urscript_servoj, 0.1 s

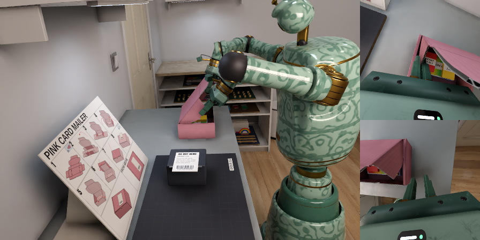R joints 118 69 -99 130 112 -89 75, 451 -257 130, 36 15 -92, 25 -97 -6, 20. L joints 118 15 -106 123 91 -103 150, 475 19 116, 67 0 -74, 6 -100 6, 2. Torso joints 287. Base. Camera 463 1157 546, 9 -92 -37, -100 -7 -7
servoj([2.0558, 1.2117, -1.7201, 2.2757, 1.9513, -1.5478, 1.3070]) # right
rq_move(208) # right
servoj([2.0627, 0.2610, -1.8456, 2.1482, 1.5859, -1.7912, 2.6116]) # left
rq_move(250) # left
set_torso([0.287])
set_base([0.000, 0.000, 0.0000])

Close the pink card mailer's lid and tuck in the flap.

servoj([2.0906, 1.0680, -1.6995, 1.9027, 2.3338, -1.7142, 1.0224]) # right
rq_move(143) # right
servoj([2.0583, 0.2661, -1.8437, 2.1487, 1.5798, -1.7860, 2.6068]) # left
rq_move(255) # left
set_base([0.000, 0.000, -0.0002])
